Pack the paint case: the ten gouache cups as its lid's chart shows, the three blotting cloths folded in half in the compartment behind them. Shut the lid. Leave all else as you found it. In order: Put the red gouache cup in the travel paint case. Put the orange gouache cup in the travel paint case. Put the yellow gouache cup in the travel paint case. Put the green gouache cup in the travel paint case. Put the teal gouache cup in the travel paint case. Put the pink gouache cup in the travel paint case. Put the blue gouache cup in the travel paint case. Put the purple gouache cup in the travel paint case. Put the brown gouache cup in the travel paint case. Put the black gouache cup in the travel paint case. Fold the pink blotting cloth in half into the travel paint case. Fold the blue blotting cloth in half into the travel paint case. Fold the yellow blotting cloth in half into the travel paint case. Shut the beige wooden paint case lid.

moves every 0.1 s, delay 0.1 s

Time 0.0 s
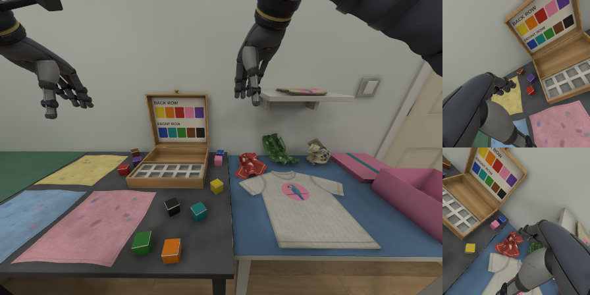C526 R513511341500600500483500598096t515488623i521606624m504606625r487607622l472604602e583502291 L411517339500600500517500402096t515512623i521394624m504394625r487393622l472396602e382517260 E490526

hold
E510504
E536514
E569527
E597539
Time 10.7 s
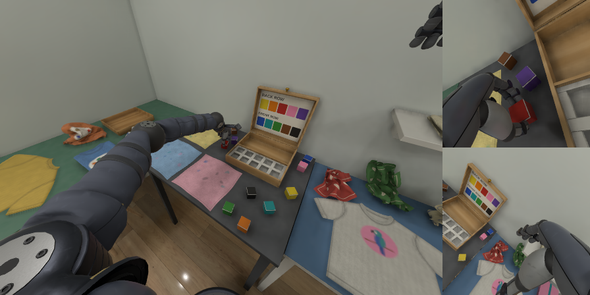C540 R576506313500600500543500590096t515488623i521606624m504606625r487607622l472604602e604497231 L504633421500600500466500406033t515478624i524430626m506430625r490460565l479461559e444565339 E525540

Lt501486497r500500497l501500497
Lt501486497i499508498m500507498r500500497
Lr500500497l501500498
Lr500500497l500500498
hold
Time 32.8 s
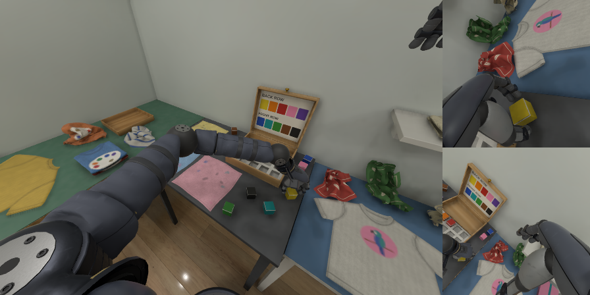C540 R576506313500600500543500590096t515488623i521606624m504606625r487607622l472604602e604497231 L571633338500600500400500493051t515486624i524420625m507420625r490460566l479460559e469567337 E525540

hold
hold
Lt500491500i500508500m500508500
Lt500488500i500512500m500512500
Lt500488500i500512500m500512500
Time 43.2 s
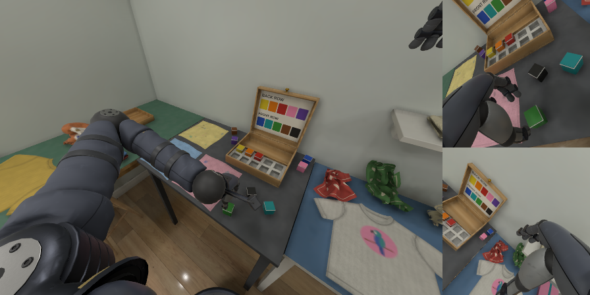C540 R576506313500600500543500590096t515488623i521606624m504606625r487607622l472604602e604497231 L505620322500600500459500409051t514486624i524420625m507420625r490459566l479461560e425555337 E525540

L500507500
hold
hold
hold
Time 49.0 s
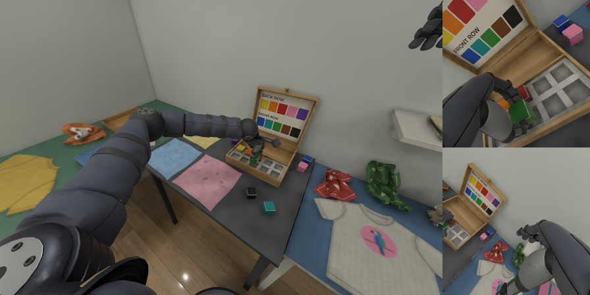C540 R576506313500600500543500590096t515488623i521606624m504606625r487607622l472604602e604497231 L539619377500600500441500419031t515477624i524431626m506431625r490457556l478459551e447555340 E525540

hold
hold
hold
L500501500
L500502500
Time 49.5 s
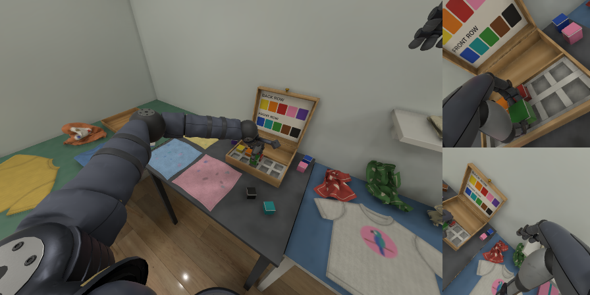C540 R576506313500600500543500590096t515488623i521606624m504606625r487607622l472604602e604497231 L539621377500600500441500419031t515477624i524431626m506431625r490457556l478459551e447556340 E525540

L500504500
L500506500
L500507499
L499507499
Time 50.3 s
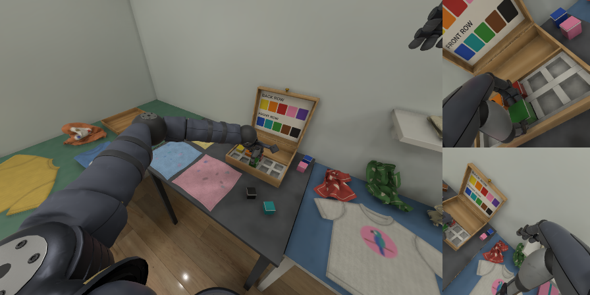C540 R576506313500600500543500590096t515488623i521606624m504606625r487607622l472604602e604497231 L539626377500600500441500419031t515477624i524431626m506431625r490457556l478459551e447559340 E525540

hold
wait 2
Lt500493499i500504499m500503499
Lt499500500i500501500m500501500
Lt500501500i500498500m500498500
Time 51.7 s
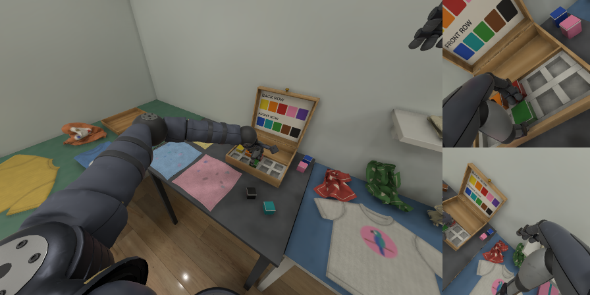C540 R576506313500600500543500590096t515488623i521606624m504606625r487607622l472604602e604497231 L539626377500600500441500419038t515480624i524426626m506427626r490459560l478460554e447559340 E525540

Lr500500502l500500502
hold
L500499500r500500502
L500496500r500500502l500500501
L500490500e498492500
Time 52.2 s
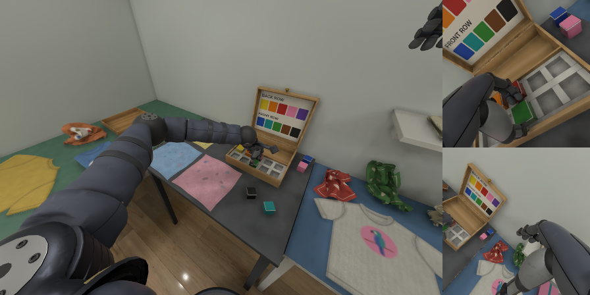C540 R576506313500600500543500590096t515488623i521606624m504606625r487607622l472604602e604497231 L539626377500600500441500419038t515480624i524426626m506427626r490459564l478461558e447559340 E525540

L499484500e498488501
L500479499500501500500r500501501l501500501
L500475497500502500500
L501476490500505500500i500499500m500499500
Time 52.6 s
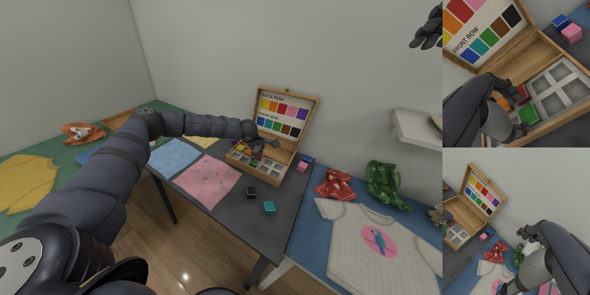C540 R576506313500600500543500590096t515488623i521606624m504606625r487607622l472604602e604497231 L539618377500600500440500420038t515480624i524426626m506427626r490460566l479461560e446555340 E525540

L502482479499510500500
L503489471499514500500t500502500i500499500m500498500
L503496468500516500500
L504500467500516500500t500502500i500498500m500498500e492496499
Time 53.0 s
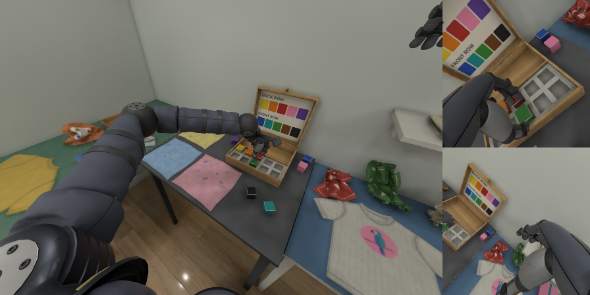C540 R576506313500600500543500590096t515488623i521606624m504606625r487607622l472604602e604497231 L540611366500600500426500433041t515481624i524425626m506425626r490460566l479461560e442551340 E525540

L504501467500516500500
L503501467500516500500t500502500m500498500
L503501466499516500500
L504501467499516500500t500502500i500498500m500498500
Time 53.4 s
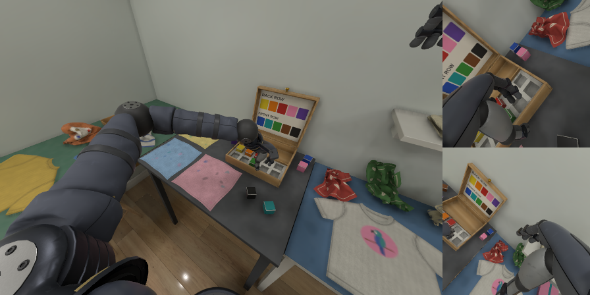C540 R576506313500600500543500590096t515488623i521606624m504606625r487607622l472604602e604497231 L541612351500600500412500452045t515483624i524424626m507423626r490460566l479461560e440551340 E525540

L504500467500516500500
L503501467500516500500t500502500
L503501467500516500500i500499500m500499500e503497500
L503501467499516500500t500502500i500498500m500498500
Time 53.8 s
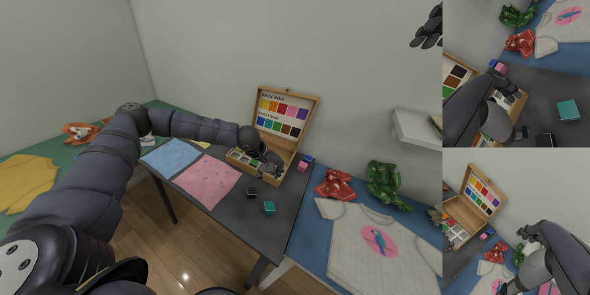C540 R576506313500600500543500590096t515488623i521606624m504606625r487607622l472604602e604497231 L543612337500600501403500475048t515485624i524422626m507422626r490460566l479461560e440551340 E525540

L504501467499516500500
L504505470500514500500
L503514476500511500500
L501520485499508500500
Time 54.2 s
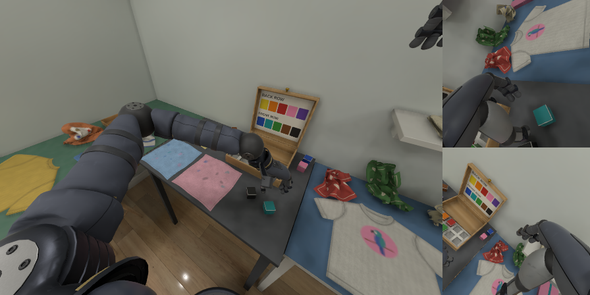C540 R576506313500600500543500590096t515488623i521606624m504606625r487607622l472604602e604497231 L544615324500600501400500495051t514486624i524420626m507420626r490460566l479461560e443552340 E525540

L500521493
L500517499
L500512500
L500506500
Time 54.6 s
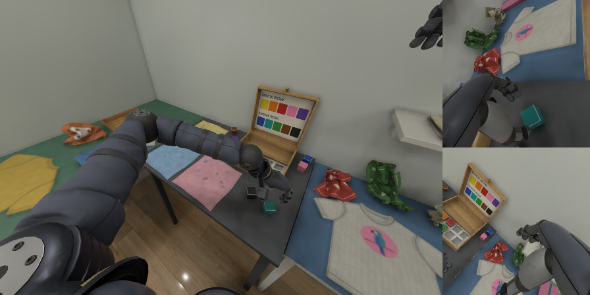C540 R576506313500600500543500590096t515488623i521606624m504606625r487607622l472604602e604497231 L544622322500600500400500499051t514486624i524420626m507420626r490460566l479461560e443556340 E525540

L500502500
hold
hold
L499503500
L499507500
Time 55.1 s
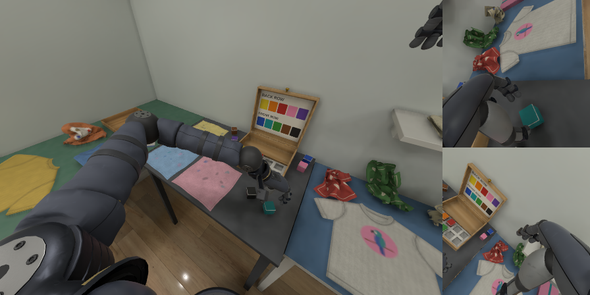C540 R576506313500600500543500590096t515488623i521606624m504606625r487607622l472604602e604497231 L544623322500600500400500498051t514486624i524420626m507420626r490460566l479461560e443558340 E525540

L499513501e501503500
L499517501
L500517501
L500515500
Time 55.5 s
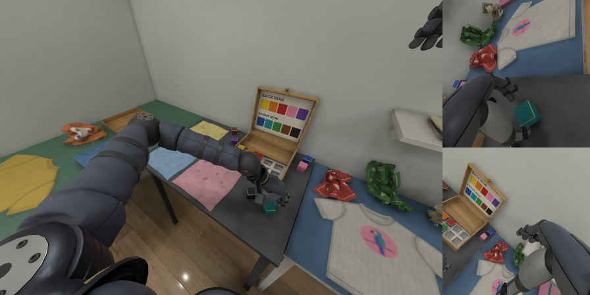C540 R576506313500600500543500590096t515488623i521606624m504606625r487607622l472604602e604497231 L544629323500600500400500498051t514486624i524420626m507420626r490460566l479461560e444559340 E525540

L500510500
L500507500
hold
hold
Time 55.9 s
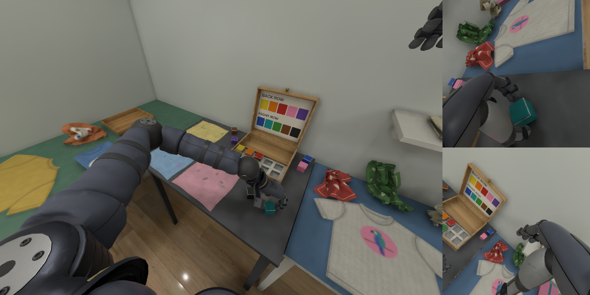C540 R576506313500600500543500590096t515488623i521606624m504606625r487607622l472604602e604497231 L544634323500600500400500498051t514486624i524420626m507420626r490460566l479461560e444563340 E525540

hold
Lt501491500i500509500m500509500
Lt501487500i500512500m500513500
Lt500488500i500513500m500513500
Lt500496500i500507500m500506500
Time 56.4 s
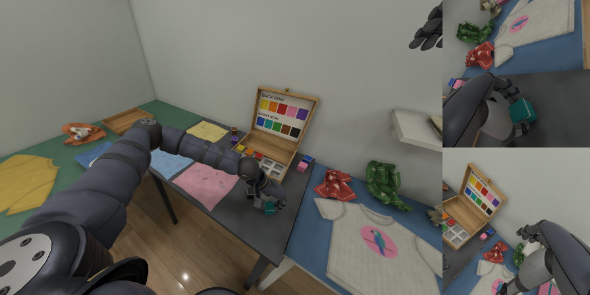C540 R576506313500600500543500590096t515488623i521606624m504606625r487607622l472604602e604497231 L544633323500600500400500498034t515478625i524429626m507429626r490460566l479461560e444563340 E525540

Lt500497499i499502499m500502499l500500499
Lt501490497i499504498m499504497r500499498l500500498
Lt501484496i499506498m499506497r500500497l500500497
Lr500500497
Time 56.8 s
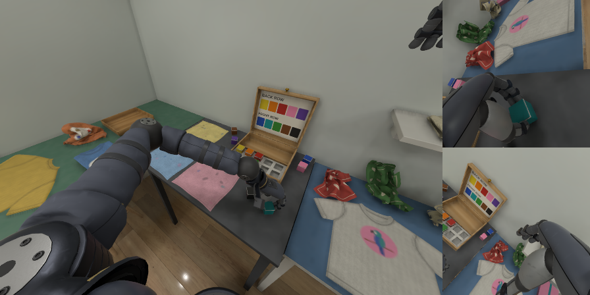C540 R576506313500600500543500590096t515488623i521606624m504606625r487607622l472604602e604497231 L544634323500600500400500498032t515478624i524431625m506431625r490460565l479461558e444563340 E525540

Li499508498m500507498r500500497l501500497
Lr500500497
Lr500500497l501499498
Lr500500497l500500498
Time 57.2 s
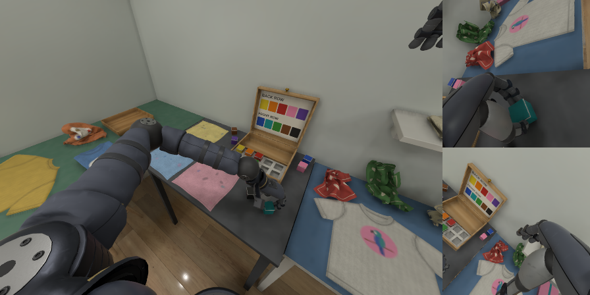C540 R576506313500600500543500590096t515488623i521606624m504606625r487607622l472604602e604497231 L544634323500600500400500498031t515477624i524431625m506431625r490460560l479460554e444563340 E525540

hold
L500498500r500499497l500500498
L500495500
L500489500501499500500
L499482500500498500500r499499499l500499499
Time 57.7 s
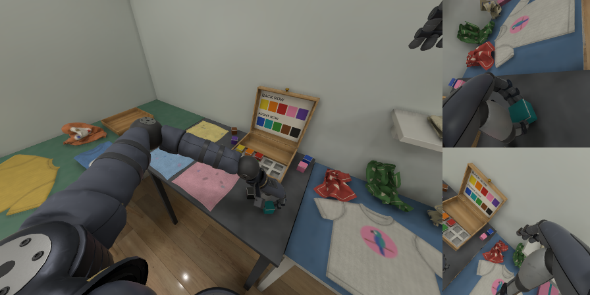C540 R576506313500600500543500590096t515488623i521606624m504606625r487607622l472604602e604497231 L544631323500600500400500498031t515477624i524431625m506431625r491459557l479460552e444562340 E525540

L500475500500497500500
L500471499500497500500
L500469499500497500500r500499499l500499499
L500469500500497500500e497479500
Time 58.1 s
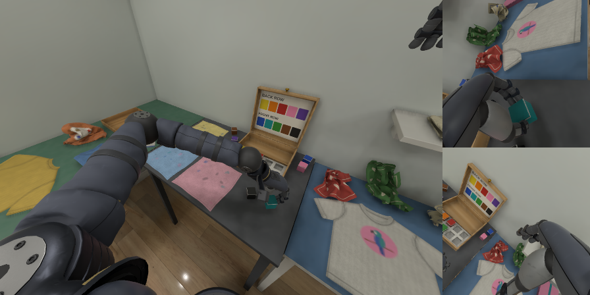C540 R576506313500600500543500590096t515488623i521606624m504606625r487607622l472604602e604497231 L544621323500600500400500494031t515477624i524431625m506431625r490459557l478459552e443558340 E525540

L498470507500495500500
L496472517500491500500
L493481528500487500500
L490491537500485500500
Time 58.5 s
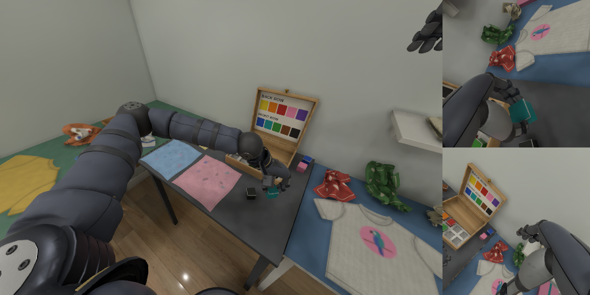C540 R576507313500600500543500590096t515488623i521606624m504606625r487607622l472604602e604497231 L542609330500600500402500481031t515477624i524431625m506431625r490458556l478458551e439550340 E525540

L489497543500483500500
L489500544500483500500
L489500543500483500500
L489500543500483500500e496498499
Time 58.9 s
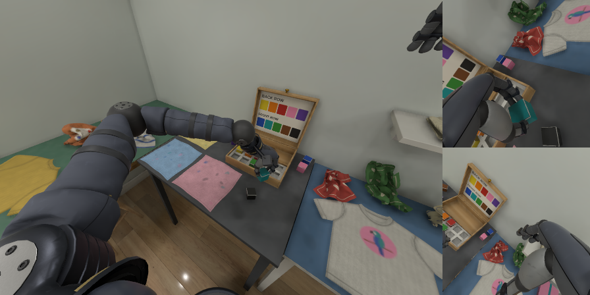C540 R576507313500600500543500590096t515488623i521606624m504606625r487607622l472604602e604497231 L538609346500600500408500460031t515477624i524431625m506431625r490458556l478458551e436550339 E525540

L488500543500484501500e497497499
L488499543501484501500e498498499
L489500543501483500500e501499500
L489499543501483500500
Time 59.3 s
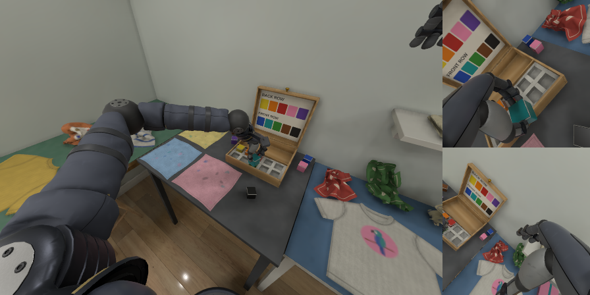C540 R576505313500600500543500590096t515488623i521606624m504606625r487607622l472604602e604496231 L532607367500600500423500436031t515477624i524431625m506431625r490458556l478458551e434548339 E525540

L489502541500484500500
L490506539500485500500
L493512530500488500500
L496518516501494500500
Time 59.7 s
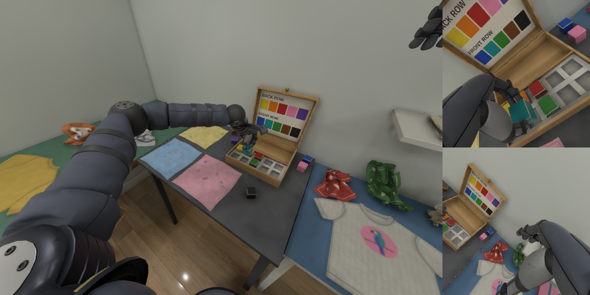C540 R576506313500600500543500590096t515488623i521606624m504606625r487607622l472604602e604497231 L529609382500600499438499422031t515477624i524431625m506431625r490458556l478458551e436550339 E525540

L498521505501498500500
L500519500
L501514499
L500509500
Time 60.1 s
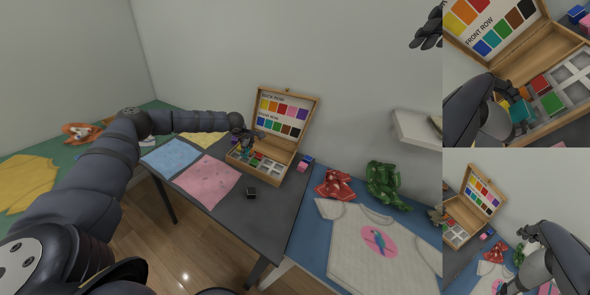C540 R576506313500600500543500590096t515488623i521606624m504606625r487607622l472604602e604497231 L528618385500600500441500419031t515477624i524431625m506431625r490458556l478458551e438555339 E525540

L500504500
hold
L500500499
hold
hold
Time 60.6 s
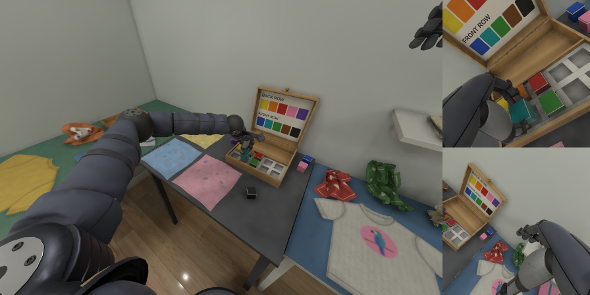C540 R576506313500600500543500590096t515488623i521606624m504606625r487607622l472604602e604497231 L528620385500600500441500420031t515477624i524431625m506431625r490458556l478458551e438556339 E525540

L500501500
L499502500500499500500
L499505500
L499507500e500499500
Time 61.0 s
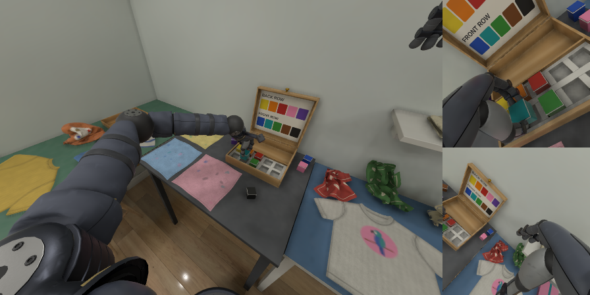C540 R576506313500600500543500590096t515488623i521606624m504606625r487607622l472604602e604497231 L528621385500600500441500419031t515477624i524431625m506431625r490458556l478458551e438556339 E525540

L500508500
L500507500
L500508500
L500507500
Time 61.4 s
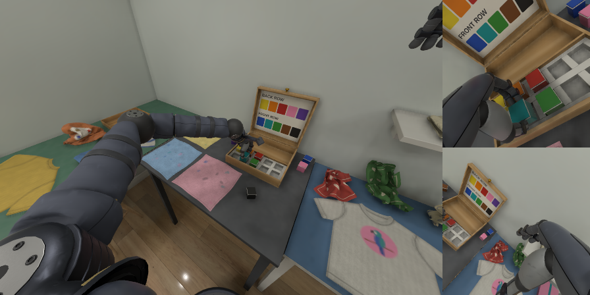C540 R576506313500600500543500590096t515488623i521606624m504606625r487607622l472604602e604497231 L528624385500600500441500419031t515477624i524431625m506431625r490458556l478458551e439557340 E525540

L500505500
L500503500
hold
hold
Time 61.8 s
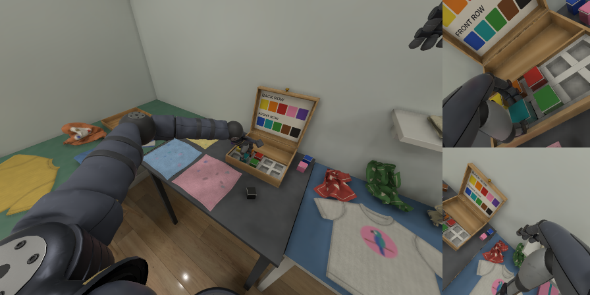C540 R576506313500600500543500590096t515488623i521606624m504606625r487607622l472604602e604497231 L528626385500600500441500419031t515477624i524431625m506431625r490458556l478458551e439558339 E525540

L500500499
hold
Lt501489498i499506499m500505499r500499500
Lt500496500i500502500m500502500
Lt500501500i500499500m500499500r500501500
Lt500502500i500498500m500498500r500501500
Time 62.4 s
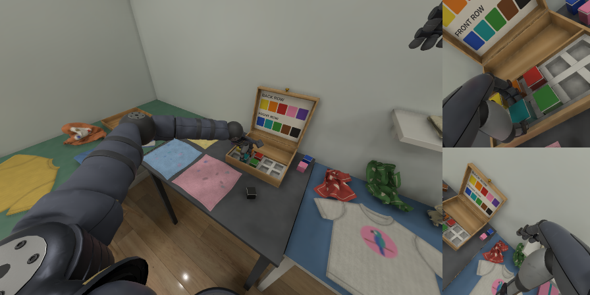C540 R576506313500600500543500590096t515488623i521606624m504606625r487607622l472604602e604497231 L528626385500600500441500419033t515478625i524430626m506430626r490457556l478458551e439558339 E525540

Lt500502500i500497500m500498500
Li500498500
Lt500500499m500498500r500500501l500501501
Lt501500500i500499500r500502503
Lr500501506l501502505
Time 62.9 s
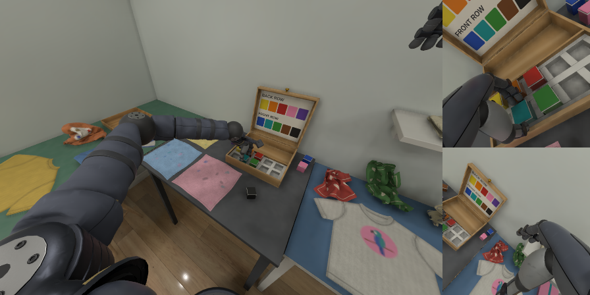C540 R576506313500600500543500590096t515488623i521606624m504606625r487607622l472604602e604497231 L528626385500600500441500419037t515480624i524427626m507427626r490458557l478459551e439558340 E525540

Lr500501504l501501504
Lr500500503
Lr500500502l501501503
Lr500500502
Lr500500502l500501503
